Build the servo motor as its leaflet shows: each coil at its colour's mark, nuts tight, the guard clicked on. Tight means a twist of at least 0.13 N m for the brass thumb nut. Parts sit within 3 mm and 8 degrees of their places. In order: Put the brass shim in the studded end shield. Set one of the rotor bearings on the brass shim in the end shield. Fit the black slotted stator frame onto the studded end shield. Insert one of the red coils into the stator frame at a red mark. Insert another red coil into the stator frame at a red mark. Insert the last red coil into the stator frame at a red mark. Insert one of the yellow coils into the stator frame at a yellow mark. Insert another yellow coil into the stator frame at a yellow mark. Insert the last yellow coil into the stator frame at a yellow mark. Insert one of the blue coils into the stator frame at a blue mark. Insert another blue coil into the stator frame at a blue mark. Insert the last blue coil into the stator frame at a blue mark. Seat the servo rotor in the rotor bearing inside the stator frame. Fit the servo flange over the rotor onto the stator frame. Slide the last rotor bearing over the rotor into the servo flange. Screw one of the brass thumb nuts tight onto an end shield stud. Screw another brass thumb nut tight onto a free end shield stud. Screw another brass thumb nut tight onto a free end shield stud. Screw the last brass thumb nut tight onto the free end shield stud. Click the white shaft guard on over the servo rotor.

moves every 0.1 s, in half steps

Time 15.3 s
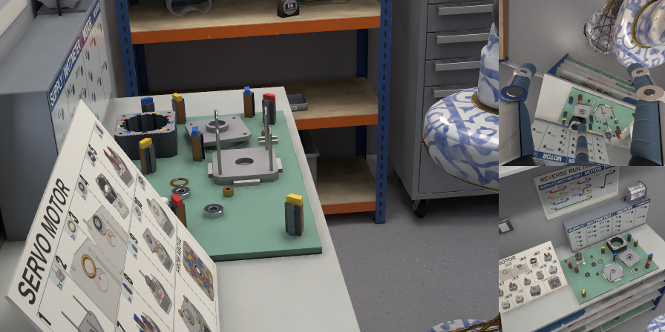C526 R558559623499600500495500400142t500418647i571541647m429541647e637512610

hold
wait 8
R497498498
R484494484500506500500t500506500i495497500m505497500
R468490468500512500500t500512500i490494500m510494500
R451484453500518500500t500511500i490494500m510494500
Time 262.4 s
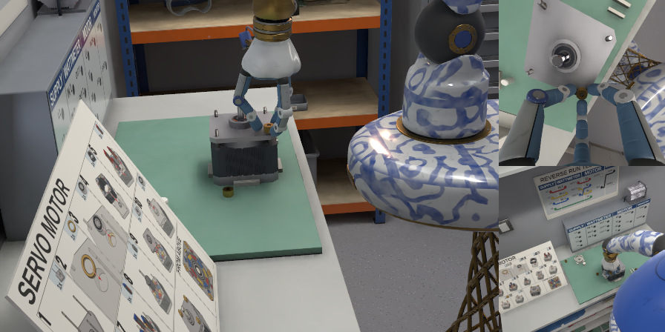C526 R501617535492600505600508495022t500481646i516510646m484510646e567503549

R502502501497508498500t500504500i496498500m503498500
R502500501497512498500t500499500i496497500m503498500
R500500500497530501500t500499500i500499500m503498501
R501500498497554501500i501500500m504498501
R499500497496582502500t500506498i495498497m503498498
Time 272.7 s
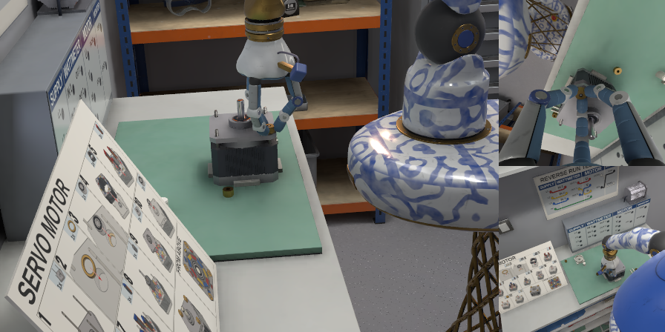C526 R501618535498600502400498501012t500485646i511507646m489507646e563504548

R500498504498592503500
R500498504498608503500
R501498503496602502500
R501498503496586502500
R502498504499576502500
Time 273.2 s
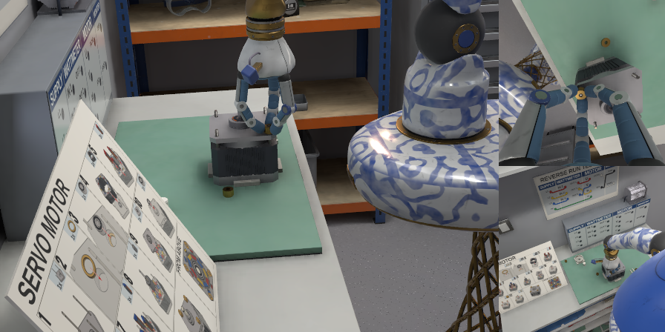C526 R501618536497600501436498577012t500485646i511507646m489507646e564503548

R503498502499572502500
R503498502499572502500
R503498502497566501500
R503498502499542502500
hold
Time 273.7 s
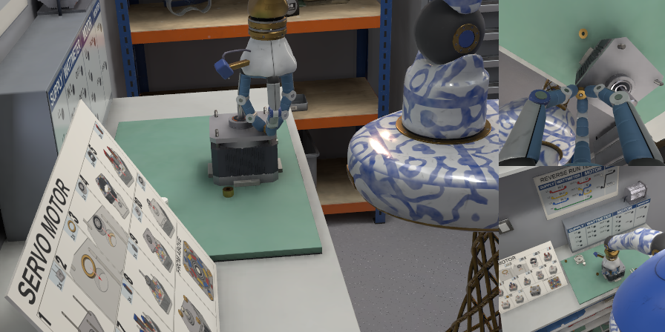C526 R501618536496600500482499598011t500485646i511507646m490507645e565503549

R502498501500502500500t499518491i478487485m518489488
hold
hold
R502498501500522500500t499513493i485489490m511492493
R502498501499542502500t499515492i482488488m513491492
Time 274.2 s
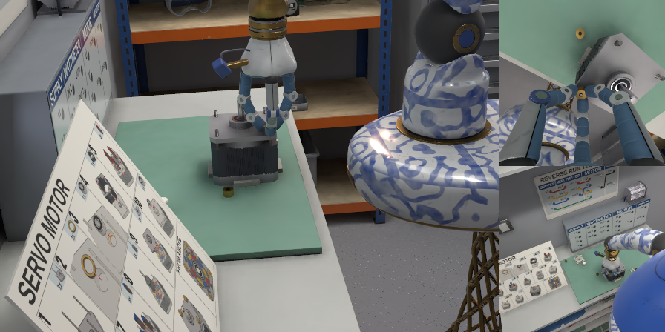C526 R501618536496600500493499600012t500484646i511507646m490508645e565503549

R502498501499532502500t499513493i484490489m511492493
R502498501500512500500t499513493
Rt499515493i481489488m513490492
R502498501500500500500t499517491i479488485m515489490
R502498501500504500500t499518490i477487484m516488489
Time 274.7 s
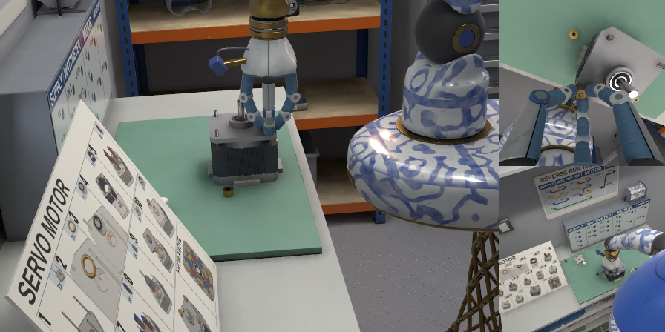C526 R501618536496600500504500600012t500484646i512507646m491507645e565503549

R502498501500524500500t499519490
R503498499499540502500t499519490
R503498499499530502500t499519490
R500498500
R500498500500502500500
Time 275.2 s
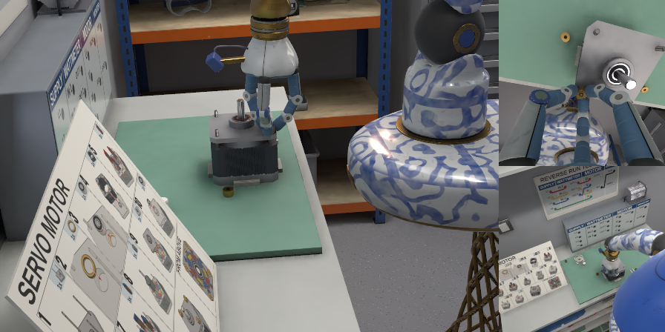C526 R502618536495600500524501597011t500485646i511507646m491508645e566503549

hold
R500498500500504500500
R500498500500522500500t499518490m514487490
R503498499499540502500
R502498501499532502500t499516491i480487486m511488492
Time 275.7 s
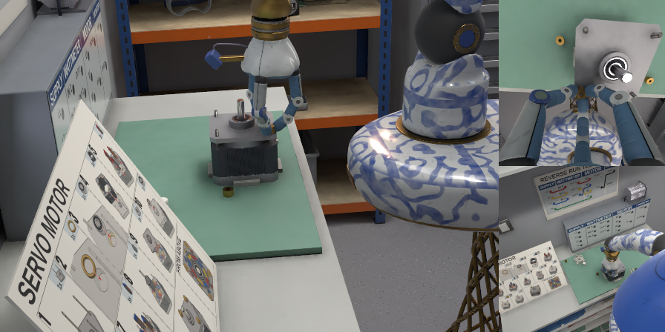C526 R502618536495600500538502592011t500485646i511507646m491508645e566503549

Rt499513493i483489489m507490494
R500498500t499515492i481488487m509489493
Rt499517490i479487485m512488491
R500498500500504500500t499519489i477486483m514487489
R501498498500524500500t499519490m514487490
R501498498497540501500t499519490
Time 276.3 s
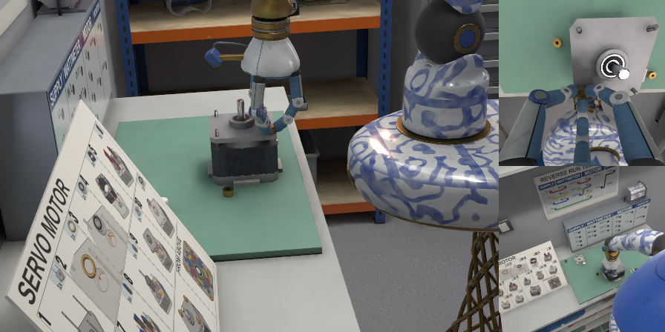C526 R502618536495600501546502589011t500484646i511507646m491507645e566503549

R501498498497530501500t499516491i480488486m511489492
R500498500500512500500t499518490i478487484m512487491
Rt499519490i476486483m513486490
Rt499519490
R503498499500504500500t499519490
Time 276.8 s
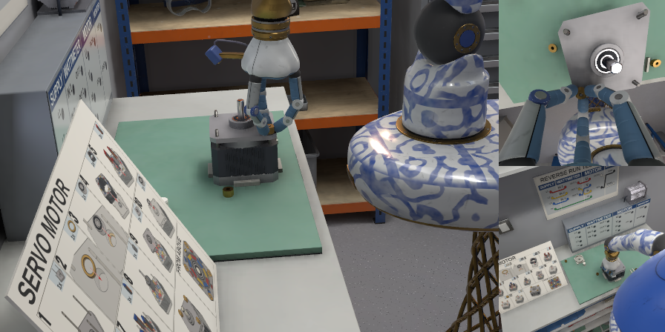C526 R502618536495600501561503579011t500484646i511506646m491508645e566503549

R501498498499524502500
R501498498499540502500
R501498498500530500500i476488483m512484490
R501498498500512500500
hold
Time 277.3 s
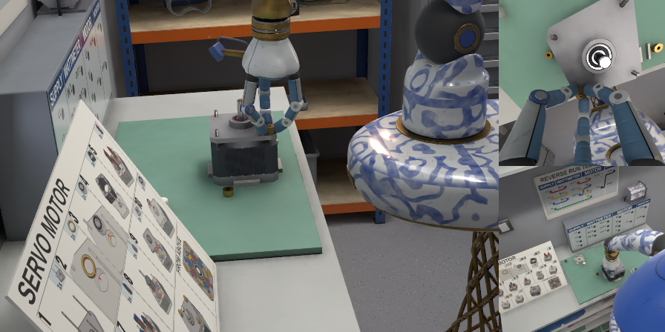C526 R502618536494600501575503566011t500485646i512505646m491509645e566503549

hold
R502498497498524499500i476490484m511482490
R502498497497542501500
R502498497499532502500
Rt500519489i475491484m510481489
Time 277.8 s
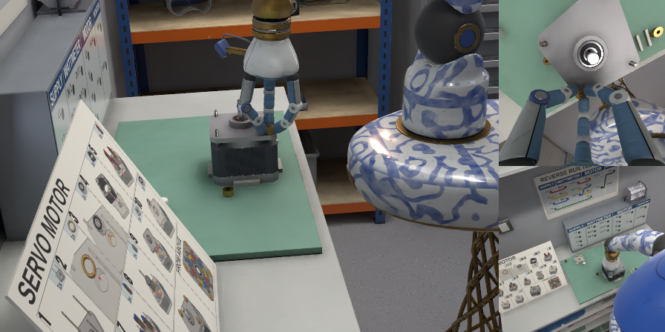C526 R502618535494600501587505550011t500484646i512505646m492509645e566503549

hold
hold
R501498498503496502500t500510495i487496493m507492495
R498498499507492504500t500500501i500499500m500500501
R498498499505494503500t500499500i501500500m499500500
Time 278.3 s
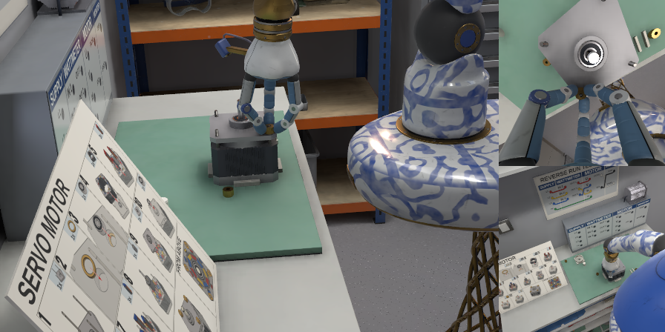C526 R501618535492600504586505552013t500484646i513505646m491510646e567503549

Rt500498500i501500500m498500500
Rt500498499i501501499m498500499
Rt500497499i502501499m498500499
Rt500495500i507505500m492502500
Ri506505501m490501501
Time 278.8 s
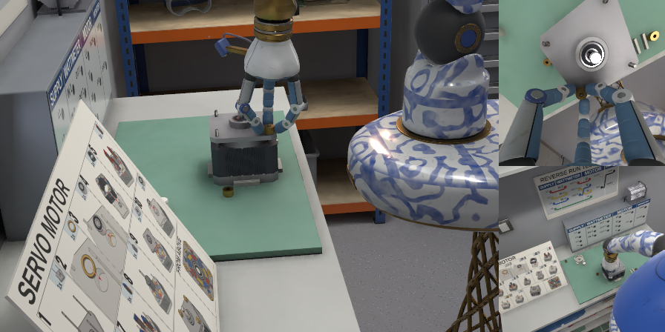C526 R501618535492600504585505552020t500480646i516507646m488512645e567503549

Ri504504501
R500498500500496500500m496500501
R501496498504476500500
R501496498509450501500m500499500
R500498500511422497500
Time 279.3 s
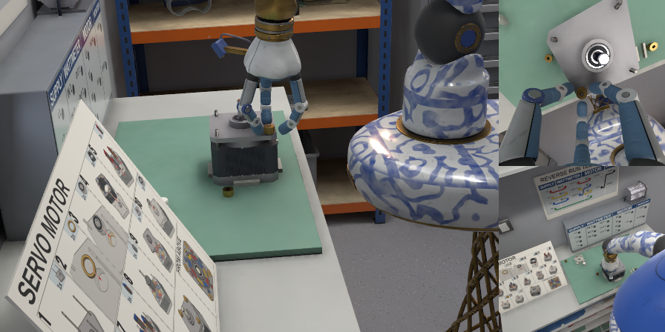C526 R501617535491599506574503567030t500477646i520511647m480512647e568503549

R499498502510400494500
R499498502509388492500
R500500500509386492500
R500500500509386492500
R500500500509390492500
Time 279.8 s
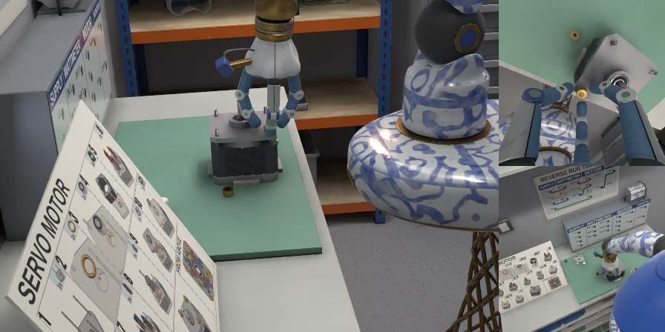C526 R501617535490599507494493600030t500477646i520511647m480511647e567503549

R497502501507410492500
R497504501502436492500
R500502500500466496500
hold
R500500500500498500500
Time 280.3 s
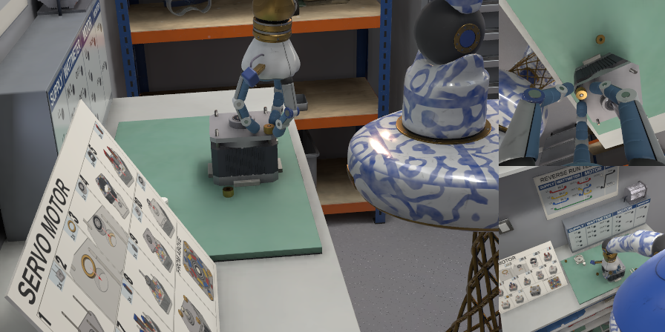C526 R501618535492600506437490577030t500477646i520511647m480511647e566503548

hold
hold
R499498502497502498500t500502501i497499500m503499500
R499498502496504495500t500504501i495498500m504498500
R499500502494504494500t500504500m504498500
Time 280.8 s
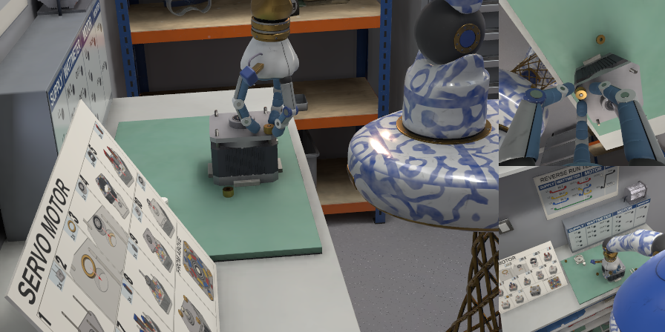C526 R501617535493600504438492578028t500478647i519511647m481511647e566503548

R499500502494504494500t500506500i495497500m504497500
R498500503496506495500t500506500i495497500m504497500
R498500503498510496500t500505500i495497500m504497500
R501500503498512499500t500500499i495497500m505498500
R501500503499512502500i499499499m505498500
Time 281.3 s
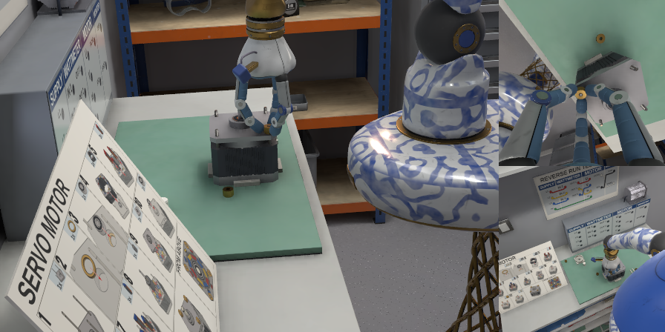C526 R501618536498600501442498582015t500483648i512507647m486507647e564503548

R502502501500514500500t500503498i497498498m501500499
R502502501500514500500t500511496i489494494m508495495
Rt500517493i480490489m515491490
Rt500519491i477488485m519488487
Rt500520489i475487483m520487485
Rt500520490m520487486
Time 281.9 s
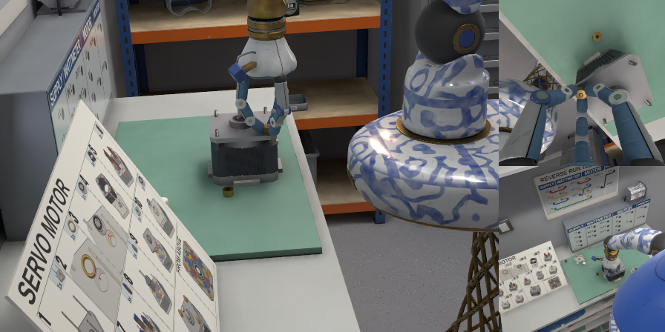C526 R501618536497600501451498587012t500484647i512506647m489507646e564503548

R502498501500504500500
R502498501500524500500
R502500501497540501500
R502500501497530501500
R501498503500512500500
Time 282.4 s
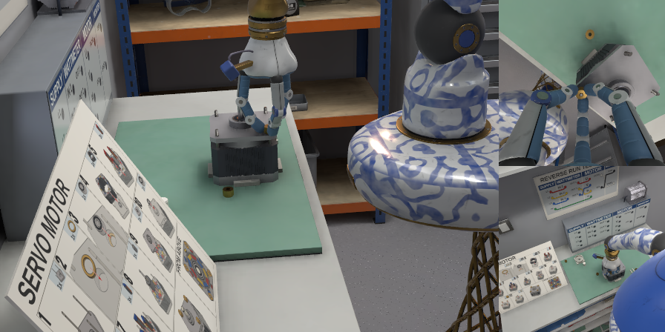C526 R501618536497600500468499595011t500485647i513505647m491508646e565503549

Ri474490483m517485487
hold
R500500500500504500500
R500500500500524500500i473490483m516484487
R502498501499540502500
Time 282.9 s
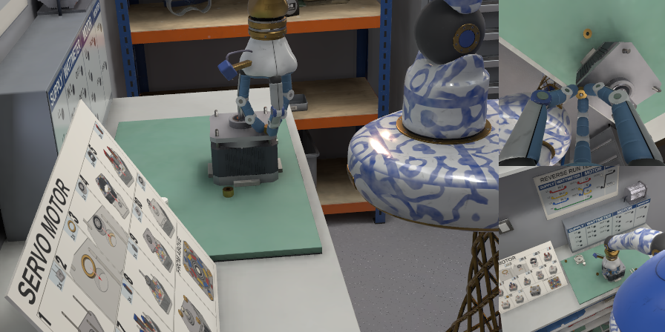C526 R501618536497600500476499597011t500485647i513504647m491508645e565503548

R502498501499530502500
R500500500500512500500t501520490i472491483m515483487
R500500500
hold
Rt501520489i472491482m515482487
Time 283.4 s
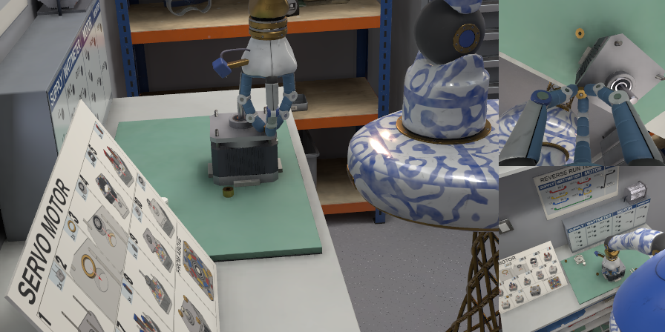C526 R501618536496600500489499599012t500485647i513505647m491508645e565503549

R500500500500502500500
R500498500500514500500t501520489i475487482m514481487
R500498500499534502500
R500500500499538502500t501520489i477485483
hold
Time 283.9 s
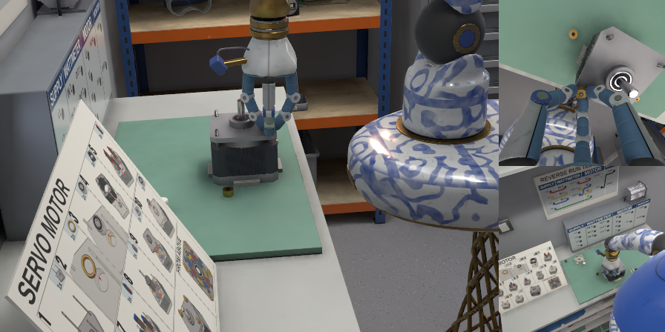C526 R501618536496600500507500600011t500484647i510508647m491507645e565503549

R500498500500506500500
hold
Rt501520489i477485483m513481488
R500500500500514500500t501520489
R501500498500534500500t501521489
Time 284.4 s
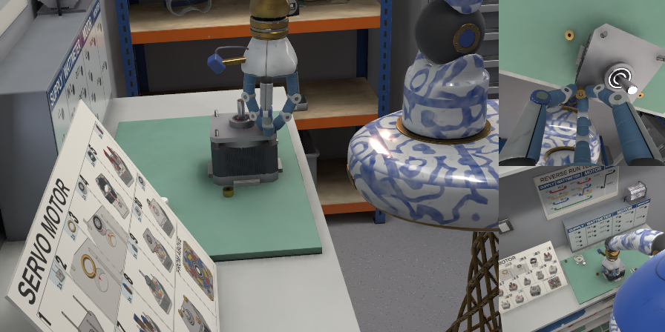C526 R501618536496600500513500599011t500484647i511507647m491507645e566503549

R501498498500538500500t501521489m512481488
R501498498500522500500t501521489m512480488
Rt501521489m511479488
Rt501521489
Rt501521489m511478488
R501498498500498500500t501511495i487494493m508491495
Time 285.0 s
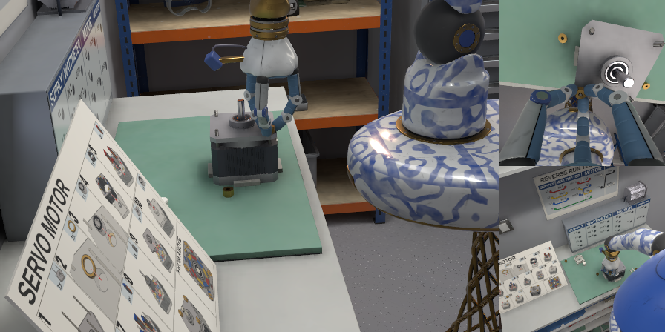C526 R501618536496600501530501596011t500484647i511506647m491508646e566503549

R501498498500492500500t500499500i499500500m501500500
R501498498500490500500i501500500m499500500
Rt500498500i501500500m498500500
Rt500498499i501500499m497500499
Rt500498499i501501499m497500499
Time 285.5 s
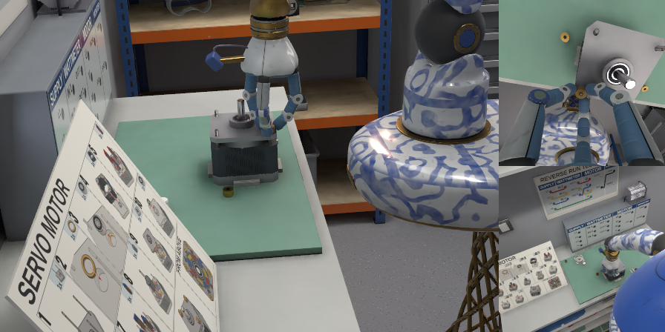C526 R502618536496600500525501597017t500481647i514507647m490510646e566503549

R500488500t500493500i508505499m490503500
R500468500t500493500i511507499m489504501
R502450501500498500500i508505500m491503501
R502442501i504503500m495501501
R497442498501484498500
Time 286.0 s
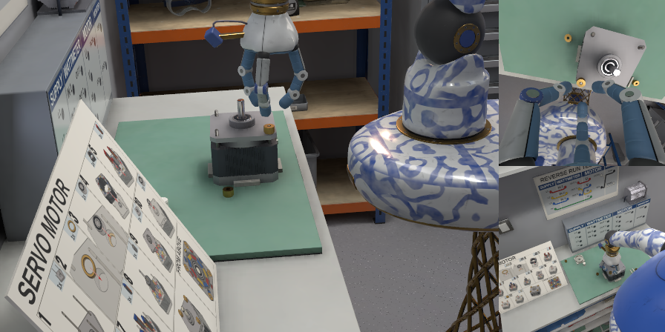C526 R502607536495600500523501597036t500474647i523513646m479513646e572502551

R491448492501462498500i499500500
R479460484503440499500m499500500
R469476478503428499500
R462490473502422497500
R460496472502418497500
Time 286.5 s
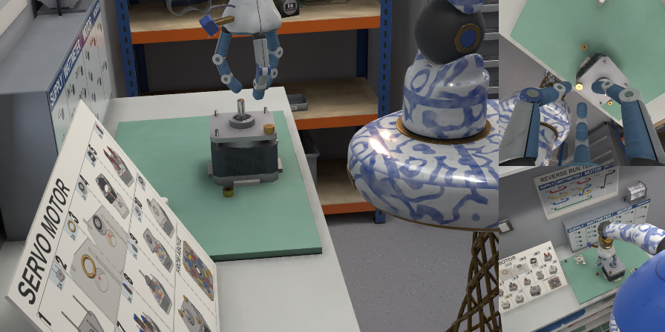C526 R495599531496600500470499595036t500474647i522513646m478513646e569503550

R462500473503416499500
R465500473500414500500
R467504474500414500500
R469514478501416498500
R475526483501416498500
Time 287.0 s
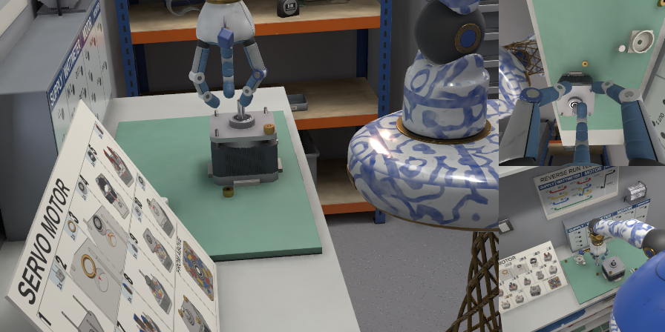C526 R486600524498600501411498546036t500474647i522513646m478513646e559505545

R482538487500416500500
R488548493500418500500
R494554494500418500500
R497558498500432500500
R500556500500456500500
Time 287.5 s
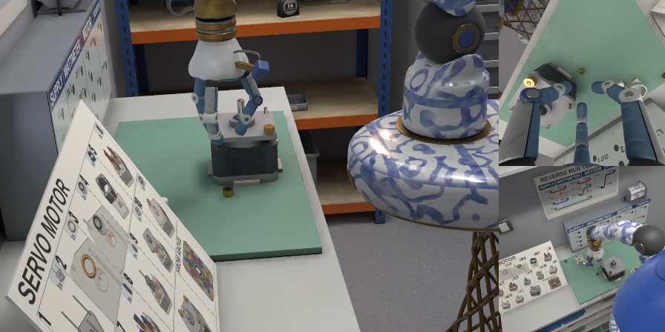C526 R483615522499600501404499470036t500474647i522513646m478513646e549507543

R500564500500478500500
R500578500
R500580500e458522480
R502566501e464520482
R502542501
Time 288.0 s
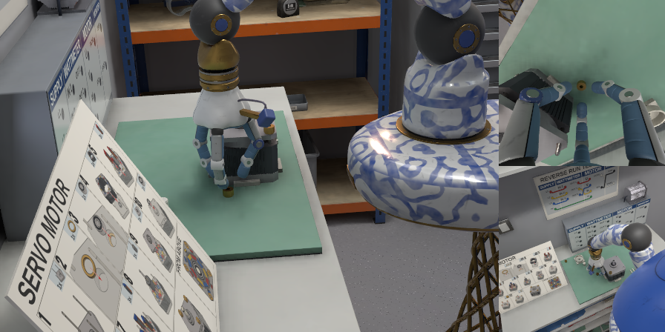C526 R483634522499600501406499465036t500474647i522513646m478513646e539513539

hold
R500502500
hold
hold
R500510500t500506500i496498500m504498500
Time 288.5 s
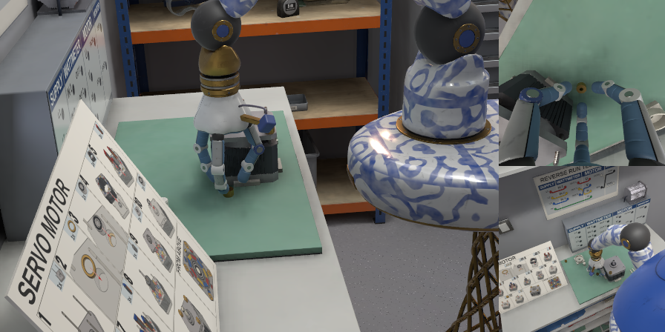C526 R483635522499600500406499465036t500474647i522513646m478513646e538513539

R500518500
R500520500t500506500i496498500m504498500
R500514500t500506500i496497500m504497500
R500508500t500506500i496497500m504497500
R500502500t500506500i496497500m504497500
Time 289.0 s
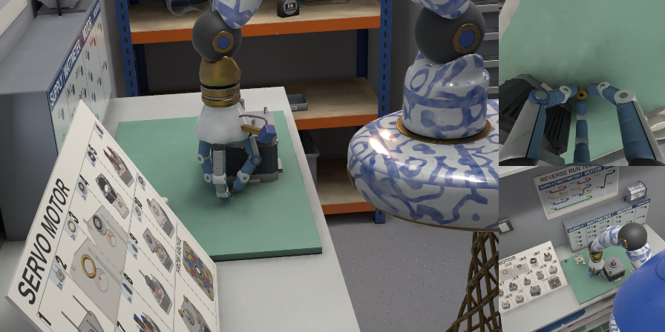C526 R483639522499600501406499465021t500483647i517510647m483510647e535515538

Rt500506500i496498500m504498500
Rt500506500i496498500m505498500
Rt500501500i496498500m501500500
R500500500498500499500t500503498i496498498m504497498
Rt500507496i492495495m508495495
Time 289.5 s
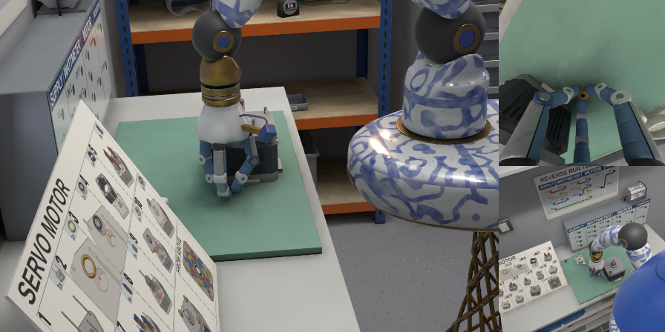C526 R483639522499600500406499465014t500487647i514508647m486508647e535515538

Rm509494495
Rt500506497i494496496m507496496
hold
R500488500500498500500
R500466500500496500500
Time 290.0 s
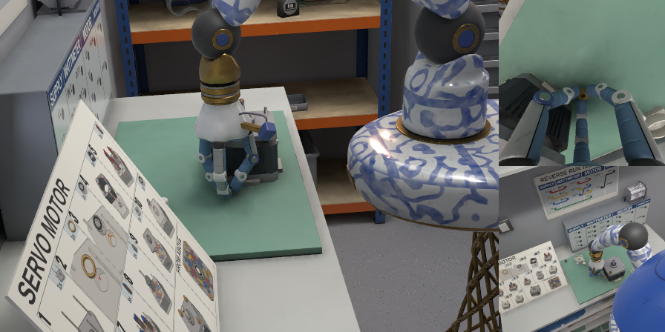C526 R483637522499600500407499464013t500488647i514508646m486508646e535514539

R499438502500482500500
R499416502500462500500
R500400504500442500500t500506497i492495496m508496496
R500392504500426500500t500507497i491495496m509495496
R499392509501416498500t500507496m510495495
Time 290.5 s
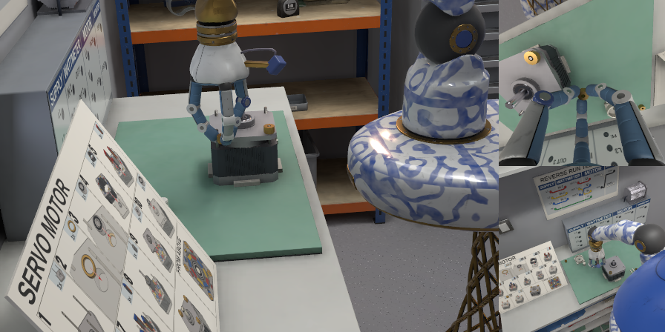C526 R483615523498600499428498430013t500488646i514508646m486508646e548508544

R497396512503410499500
R497404517500410500500
R496414523500414500500
R495436532501422498500
R494464543501432498500
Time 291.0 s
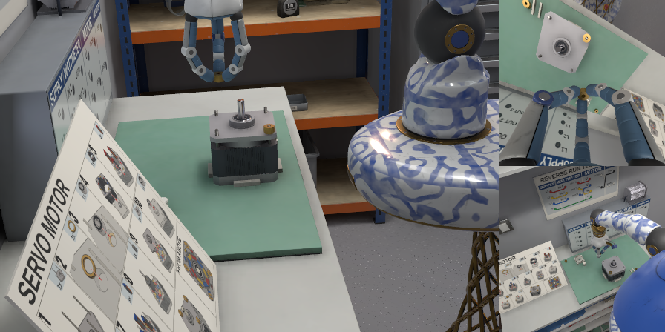C526 R482592528498600500499500400013t500488646i514508646m487508646e558504548

R490484557501434498500
R487494574502426501500
R486500580502424501500
R489504575500430500500
R492518562500438500500
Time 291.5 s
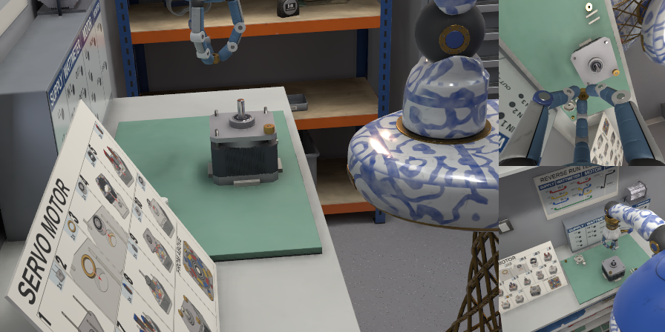C526 R480590547499600500560500420013t500488646i514508646m487508646e558504552

R494538550502440501500t500506497i490494495
R495562536502440501500
R496584523502438501500
R499586513502448501500
R500568504502464501500
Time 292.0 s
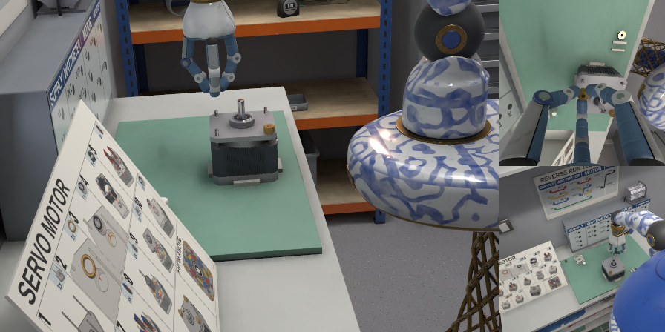C526 R478607556499600500593501463013t500488646i513508646m486508646e551507554

R502542501500480500500
R500518500
hold
R500498500501500503500
hold
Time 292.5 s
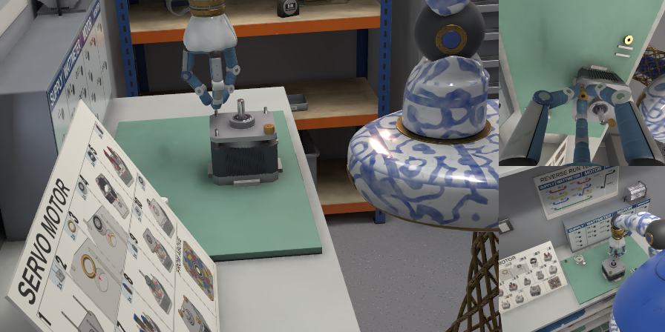C526 R478613556499600500596501471013t500488646i513508646m486508646e548507555

hold
R497504501500500496500
R496508502500500493500
R496510502
R499508502
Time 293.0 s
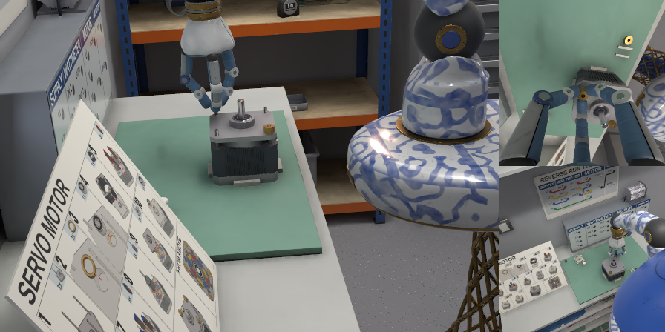C526 R478614556502600500596498471013t500488646i513508646m486508646e546508555

R500506500
R500506500
R500504500
hold
hold
